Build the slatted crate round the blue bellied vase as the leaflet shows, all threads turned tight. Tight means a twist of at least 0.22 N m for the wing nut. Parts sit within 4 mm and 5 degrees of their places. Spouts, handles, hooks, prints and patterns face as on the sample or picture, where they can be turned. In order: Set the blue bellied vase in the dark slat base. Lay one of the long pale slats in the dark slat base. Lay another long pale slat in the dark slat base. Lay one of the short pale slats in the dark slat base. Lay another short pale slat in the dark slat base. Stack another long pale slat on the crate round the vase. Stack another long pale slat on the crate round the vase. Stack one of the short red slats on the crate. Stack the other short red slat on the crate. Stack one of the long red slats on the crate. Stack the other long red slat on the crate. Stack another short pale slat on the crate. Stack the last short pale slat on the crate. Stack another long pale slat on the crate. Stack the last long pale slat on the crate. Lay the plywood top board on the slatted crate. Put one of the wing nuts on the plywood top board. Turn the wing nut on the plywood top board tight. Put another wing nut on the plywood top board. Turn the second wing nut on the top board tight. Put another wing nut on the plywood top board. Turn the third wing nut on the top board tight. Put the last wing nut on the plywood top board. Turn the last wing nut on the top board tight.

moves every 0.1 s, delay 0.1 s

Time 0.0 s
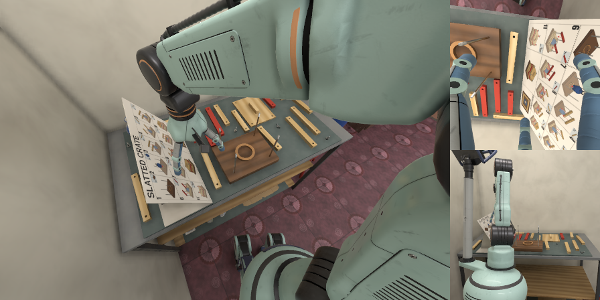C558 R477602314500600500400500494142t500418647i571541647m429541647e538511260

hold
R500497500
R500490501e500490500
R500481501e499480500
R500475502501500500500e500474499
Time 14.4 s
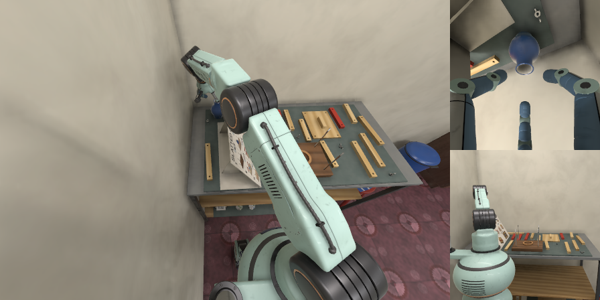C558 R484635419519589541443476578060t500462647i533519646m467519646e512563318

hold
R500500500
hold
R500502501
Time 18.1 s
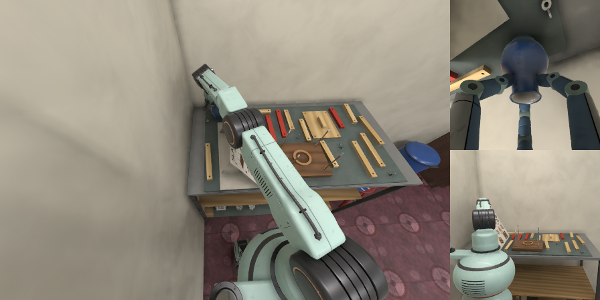C558 R489658429519590540443477579034t500474646i522514646m479511646e513591326

R499493500
R498486498i476482485
R497481497
R498482496m522488488
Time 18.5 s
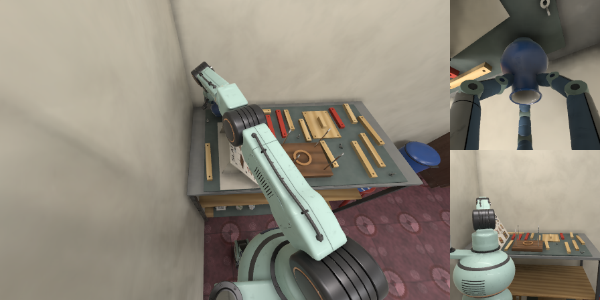C558 R488654429519589541443476578033t500474646i523513646m480511645e513588325

R499488497
hold
hold
hold
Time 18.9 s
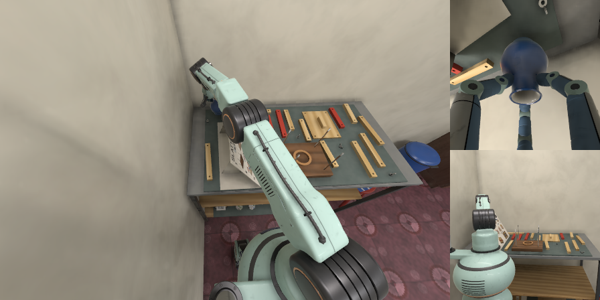C558 R488651428519589541443476578033t500474646i523513646m480511645e513583324

R498488498
R496477497i476482485
R492470496501500500500
R490470495
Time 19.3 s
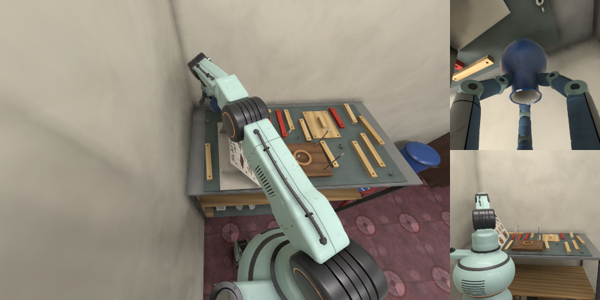C558 R487644427519589541443476578033t500474646i523512646m480511645e513580324

R489466494501499501500
R489463495502499501500m520488489
R493457498503499501500
R501456501503498502500
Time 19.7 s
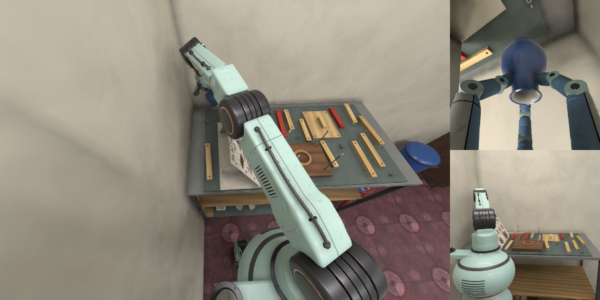C558 R482629425518588544442473577033t500474646i523512646m481511645e511573321

R518459507502497502500
R535465512501497502500
R547477513500497501500
R553487511500497501500
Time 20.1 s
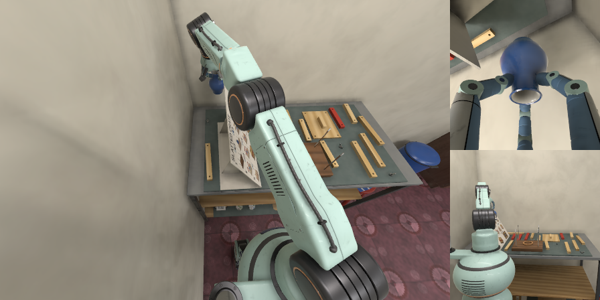C558 R492613429513588547440470574033t500474646i523512646m481511645e517564320

R556495507
R557500502500498500500
R556504498499498500500t501522489i475482484
R555507494498498500500
